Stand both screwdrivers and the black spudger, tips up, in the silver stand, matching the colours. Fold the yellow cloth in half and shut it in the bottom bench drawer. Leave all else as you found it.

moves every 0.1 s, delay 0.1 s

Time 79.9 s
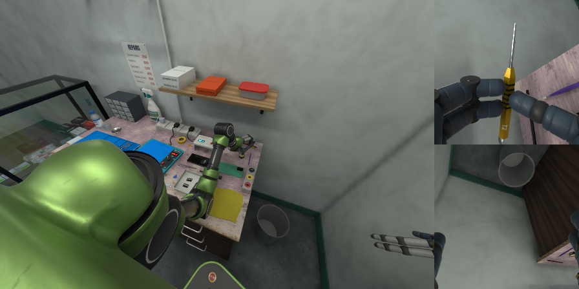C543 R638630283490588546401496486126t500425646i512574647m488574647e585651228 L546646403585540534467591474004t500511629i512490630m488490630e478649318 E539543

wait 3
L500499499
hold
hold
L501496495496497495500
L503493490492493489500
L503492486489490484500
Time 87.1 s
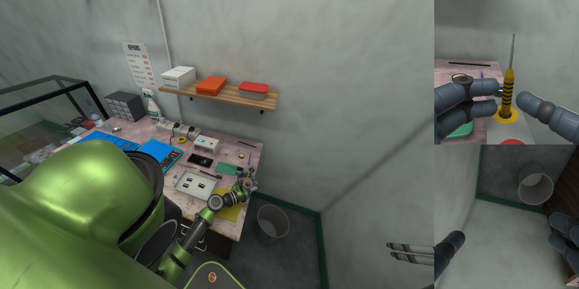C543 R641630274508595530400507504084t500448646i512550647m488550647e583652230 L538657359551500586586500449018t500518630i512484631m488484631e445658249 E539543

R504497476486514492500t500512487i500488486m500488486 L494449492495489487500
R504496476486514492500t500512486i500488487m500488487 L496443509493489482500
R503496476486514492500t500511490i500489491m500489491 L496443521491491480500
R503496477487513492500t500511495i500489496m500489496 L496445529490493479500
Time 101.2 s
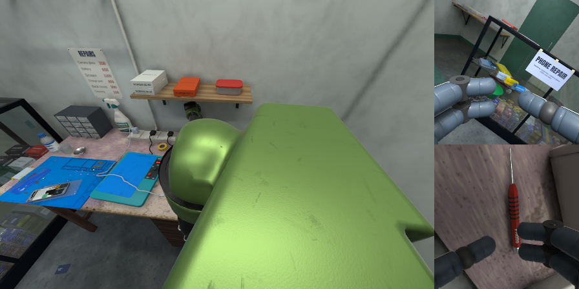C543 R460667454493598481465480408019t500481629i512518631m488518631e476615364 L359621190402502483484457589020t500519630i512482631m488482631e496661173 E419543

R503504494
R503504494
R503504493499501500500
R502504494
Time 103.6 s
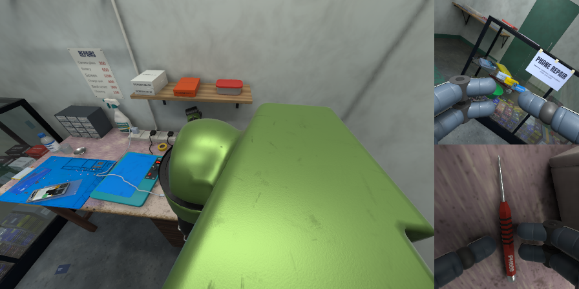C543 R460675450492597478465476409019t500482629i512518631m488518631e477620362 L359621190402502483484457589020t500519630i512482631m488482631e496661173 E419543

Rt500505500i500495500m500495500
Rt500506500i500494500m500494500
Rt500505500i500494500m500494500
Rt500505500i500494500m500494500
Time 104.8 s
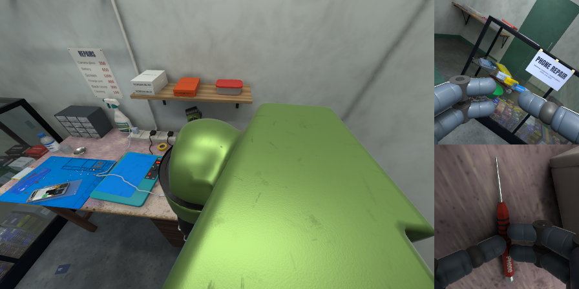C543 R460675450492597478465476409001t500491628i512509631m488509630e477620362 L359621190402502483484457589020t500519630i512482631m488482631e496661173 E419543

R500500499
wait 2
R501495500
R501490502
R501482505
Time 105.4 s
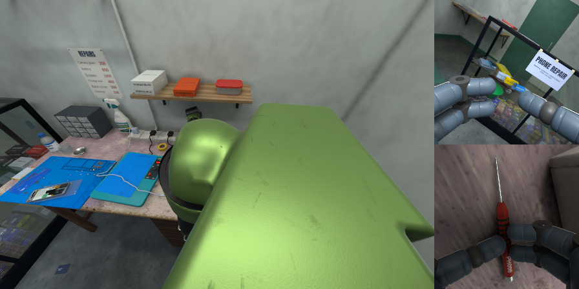C543 R460675450492597478465476410001t500491628i512509630m488509630e477620362 L359621190402502483484457589020t500519630i512482631m488482631e496661173 E419543

R501477507502501501500
R500477509507504503500
R499481509513506506500
R497484509518508508500
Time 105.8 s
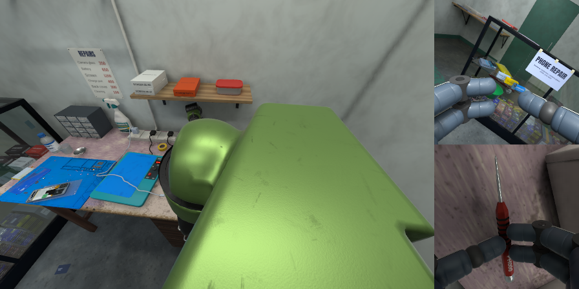C543 R460669452490598482463479409001t500491628i512509630m488509630e477618363 L359621190402502483484457589020t500519630i512482631m488482631e496661173 E419543

R495485508520509509500
R493485506521510510500
R490484503521509511500
R488483501521509511500
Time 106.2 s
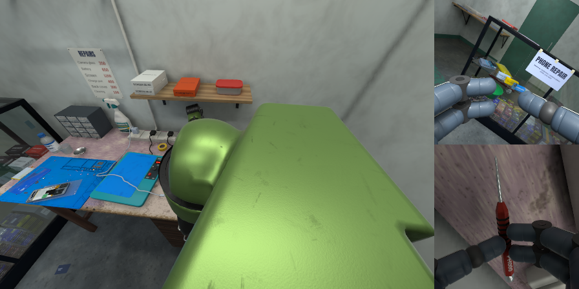C543 R458664456479598505455495411001t500491628i512509630m488509630e479628356 L359621190402502483484457589020t500519630i512482631m488482631e496661173 E419543

R486481499521508511500t500501500
R483477496521508512500
R479474493521508513500
R474468489519508515500t500502499
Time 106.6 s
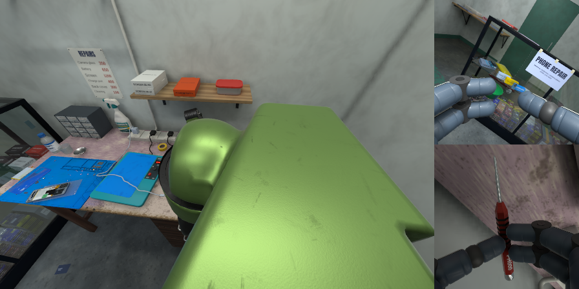C543 R453658456468590530447509416001t500490629i512508630m488508630e479638347 L359621190402502483484457589020t500519630i512482631m488482631e496661173 E419543

R469463485518508516500
R462459479514507518500
R456458474510507519500
R451461469505506519500
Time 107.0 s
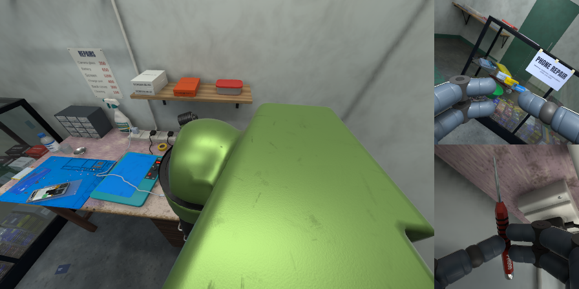C543 R442646452457576549437514423001t500490629i512508630m488508630e478644338 L359621190402502483484457589020t500519630i512482631m488482631e496661173 E419543

R449465465500506519500
R447471460496505519500
R447476457493505518500
R447482454491504518500
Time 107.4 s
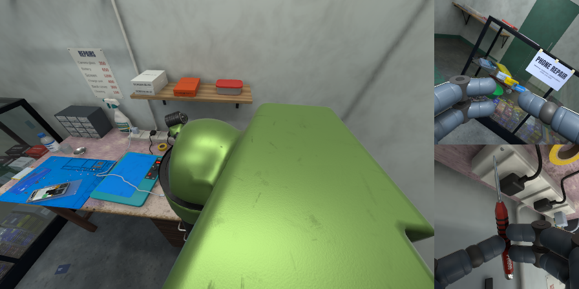C543 R425635441445565553430500428001t500490629i512508630m488508630e473646333 L359621190402502483484457589020t500519630i512482631m488482631e496661173 E419543

R448486452489503517500
R449490450487502517500
R450492449486501517500
R452494447485501516500
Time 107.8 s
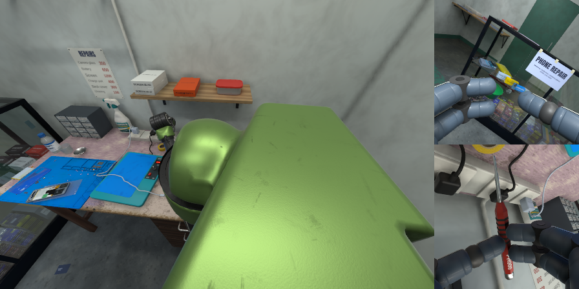C543 R407631425435559548430478432001t500490629i512508630m488508630e467647330 L359621190402502483484457589020t500519630i512482631m488482631e496661173 E419543

R453496446484501515500
R454498445483501515500
R455500444483500514500
R456501443482500514500
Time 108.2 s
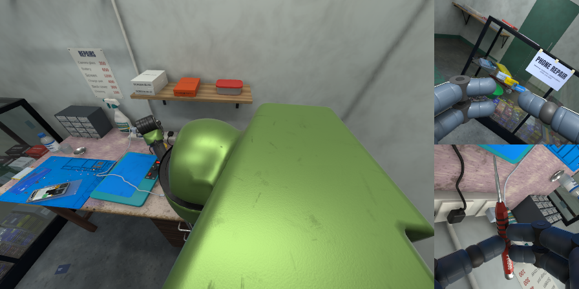C543 R392630408426555539435454440001t500490629i512508630m488508630e462647325 L359621190402502483484457589020t500519630i512482631m488482631e496661173 E419543

R459502444483500513500
R472501459487500509500t500503499
R485500477
hold
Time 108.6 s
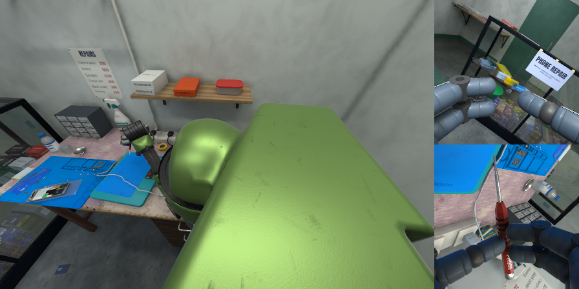C543 R379630392419551530441437449001t500490629i512508630m488508630e459648320 L359621191402502483484457589020t500519630i512482631m488482631e496661173 E419543

hold
Ri500498499
hold
R494499489497499502500
R482500471491499506500
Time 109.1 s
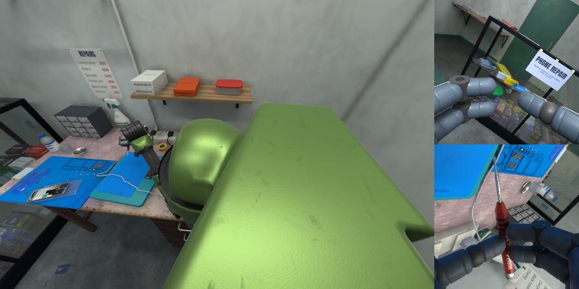C543 R379630391419551529442436450001t500490629i512508630m488508630e459648320 L359621190402502483484457589020t500519630i512482631m488482631e496661173 E419543

R471502453486500509500
R466503442482500511500
R466504437480500511500
R468504435479499511500
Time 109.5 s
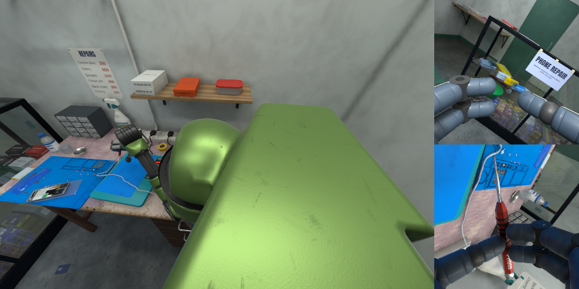C543 R371631379415547523448425459001t500490629i512508630m488508630e457649317 L359621190402502483484457589020t500519630i512482631m488482631e496661173 E419543

R470505434478499511500
R472505434478498510500
R476506434477498510500
R480505434476498509500
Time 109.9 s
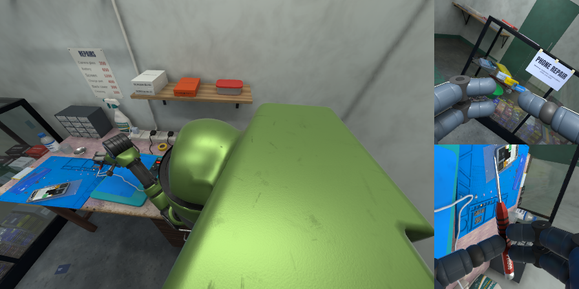C543 R360633357409541512458412478001t500490629i512508630m488508630e457651310 L359621191402502483484457589020t500519630i512482631m488482631e496661173 E419543

R485505435476498509500
R490505437476497508500
R495506439476497508500
R499506442475497508500
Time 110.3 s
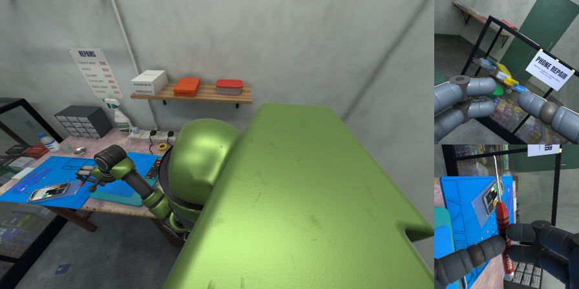C543 R354635336406533500467406502001t500490629i512508630m488508630e459654304 L359621191402502483484457589020t500519630i512482631m488482631e496661173 E419543

R503507445475497508500
R507507448475496508500
R511506451476496508500
R514506454476496507500
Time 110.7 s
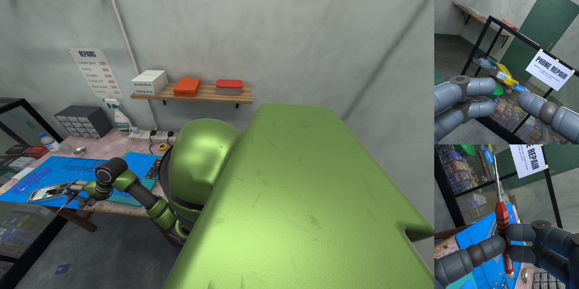C543 R354637318403524490474407527001t500490629i512508630m488508630e467658298 L359621191402502483484457589020t500519630i512482631m488482631e496661173 E419543

R517506457476496507500
R519505459476496507500
R521505462475496506500
R522505463475496506500
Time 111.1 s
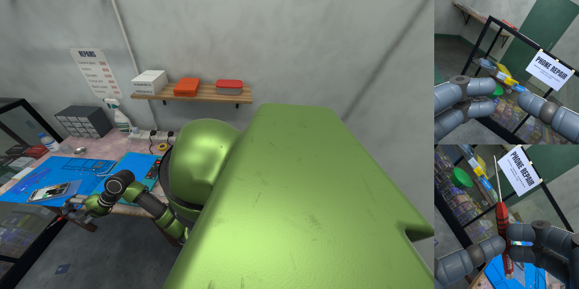C543 R359639303403512481479416551001t500490629i512508630m488508630e478661292 L359621191402502483484457589020t500519630i512482631m488482631e496661173 E419543

R524504465475496506500
R525504466476496506500
R526503467476496506500t500504498i500498500m500499500
R526502468475496505500
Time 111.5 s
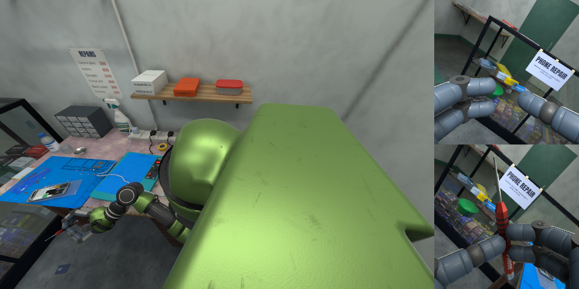C543 R366640291403500475482432571001t500490629i512508630m488508630e490663287 L359621191402502483484457589020t500519630i512482631m488482631e496661173 E419543

R526502470476496505500
R525502472477496504500
R523502475480497503500
R519501481484498502500
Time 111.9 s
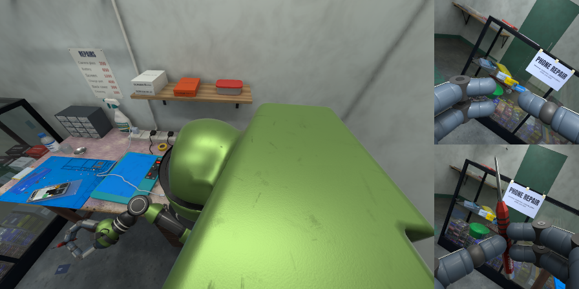C543 R374640281405488473481453586001t500491629i512509631m488509631e502662282 L359621191402502483484457589020t500519630i512482631m488482631e496661173 E419543

R513500487489498502500
hold
hold
hold
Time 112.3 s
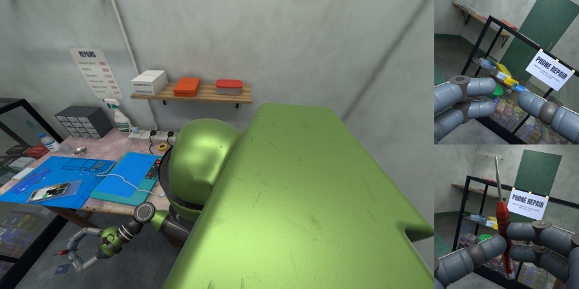C543 R379641276405482473480466592001t500491629i512509631m488509631e509661280 L359621191402502483484457589020t500519630i512482631m488482631e495661173 E419543

hold
hold
B500500496
Rt500503498i500497498m500497499 B500500488
B499501478
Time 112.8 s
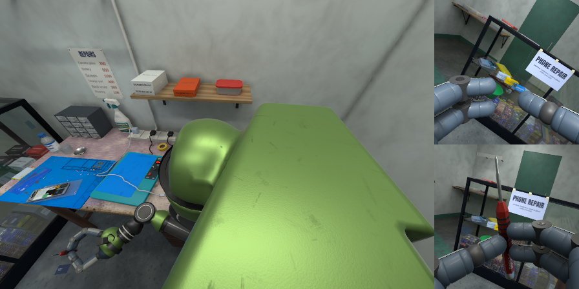C543 R379641276406482473480466592001t500491629i512509631m488509631e509661280 L359621191401502483484457589020t500519630i512482631m488482631e496661173 E419543

B499501468
B499501460
B499501452
B499502445
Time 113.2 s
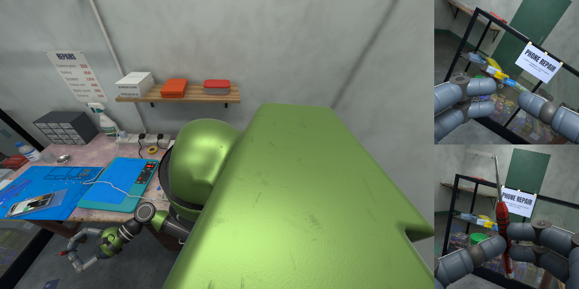C543 R379641276406482473480466592001t500491629i512509631m488509631e508661280 L359621191401502483484457589020t500519630i512482631m488482631e495661174 E419543

B499502438
B499502432
B498502426
B498502422
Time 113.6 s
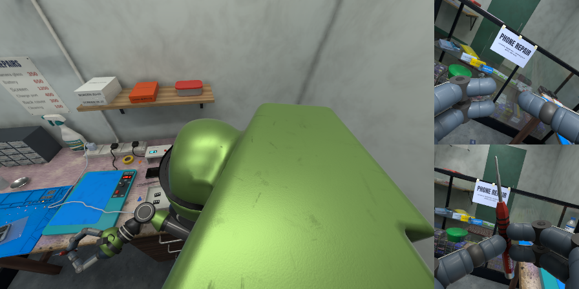C543 R379641276406482473480466592001t500491629i512509631m488509631e509661280 L359621191402502483484457589020t500519630i512482631m488482631e496661173 E419543

B498502419
B498502417
R501499500500501500500 B498502415
B498502415
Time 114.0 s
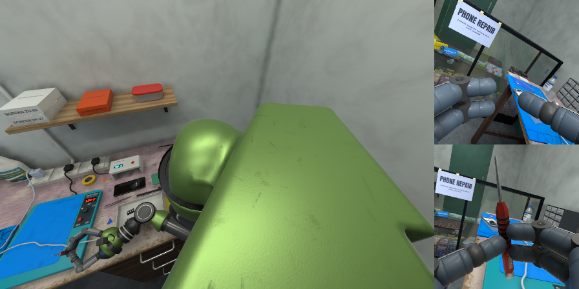C543 R379641276406482473480466592001t500491629i512509631m488509631e509661280 L359621191402502483484457589020t500519630i512482631m488482631e496661173 E419543

B498503416
B498503419
R501500499 B499502421
B499502425
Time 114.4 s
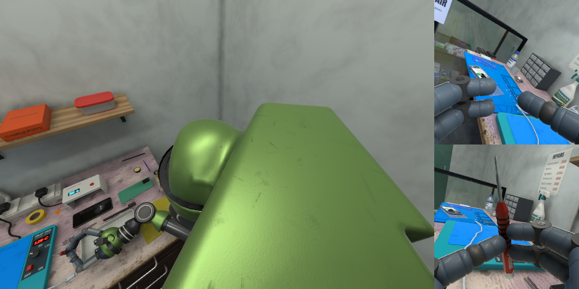C543 R379641276405482473481466592001t500491629i512509631m488509631e509661280 L359621191402502483484457589020t500519630i512482631m488482631e495661173 E419543

B499502430
B498502436
B498501442
B499501450
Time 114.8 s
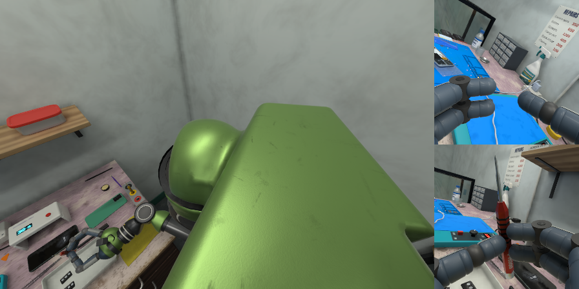C543 R379641276405482473481466592001t500491629i512509631m488509631e509661280 L359621191402502483484457589020t500519630i512482631m488482631e496661173 E419543

B499501458
B499501466
B499501475
B500500485
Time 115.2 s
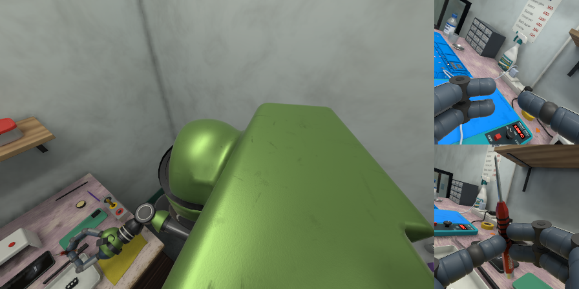C543 R379641276405482473481466592001t500491629i512509631m488509631e509661280 L359621191402502483484457589020t500519630i512482631m488482631e496661173 E419543

B500500493
B502497490
B504492476
B506485459
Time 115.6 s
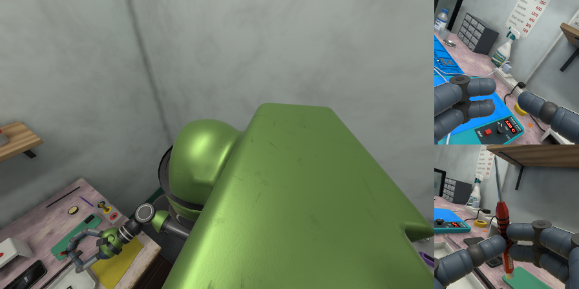C543 R379641276405482474481466592001t500491629i512509631m488509631e509661280 L359621191402502483484457589020t500519630i512482631m488482631e495661174 E419543

B507480446
B508477436
B509476431
Rt500502499i500496497m500497498 B509476432
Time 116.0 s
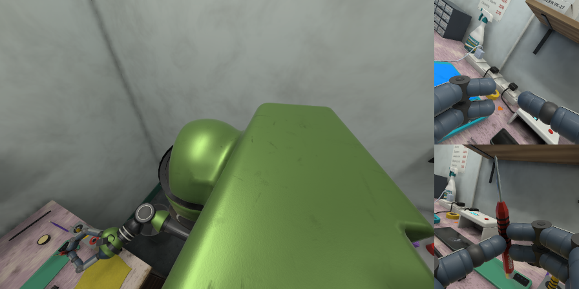C543 R379641276405482474481466592001t500491629i512509631m488509631e509661280 L359621191401502483484457589020t500519630i512482631m488482631e496661173 E419543

B509478437
B507481447
B505486461
Rt500503498i500498499m500498499 B503492479
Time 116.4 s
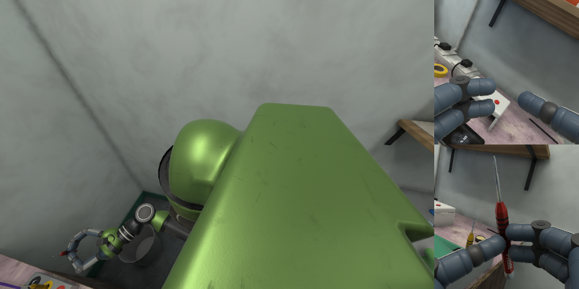C543 R379641276405482473481466592001t500490630i512508630m488508630e509661279 L359621190402502483483457589020t500519630i512482631m488482631e496661173 E419543

hold
hold
hold
hold
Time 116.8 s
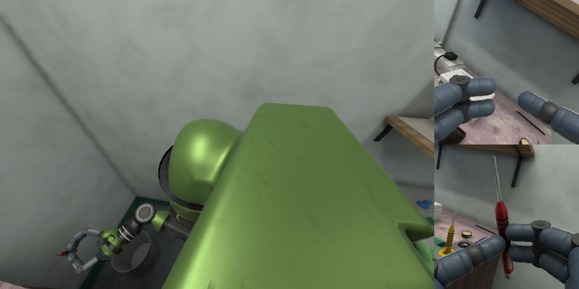C543 R379641276405482473481466592001t500490630i512508630m488508630e509661280 L359621191402502483484457589020t500519630i512482631m488482631e496661173 E419543

hold
E501500
E514501
E538504
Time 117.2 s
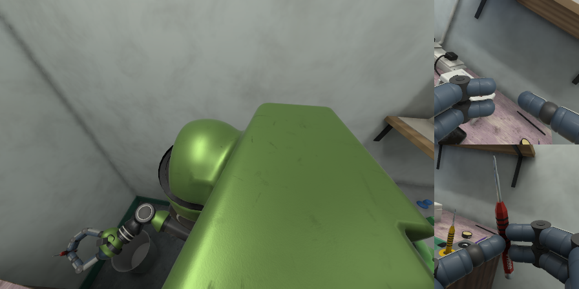C543 R379641276405482474481466592001t500490630i512508630m488508630e509661280 L359621191401502483484457589020t500519630i512482631m488482631e495661173 E419543

E570507
E602511
E629514
E649516
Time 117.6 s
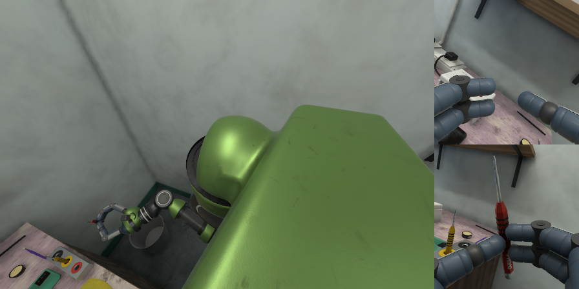C544 R393640302402482496503466594001t500490630i512508630m488508630e521661276 L354621224400502506505457590020t500519630i512482631m488482631e483660175 E432544

E660517
E661518
E652517
E634515
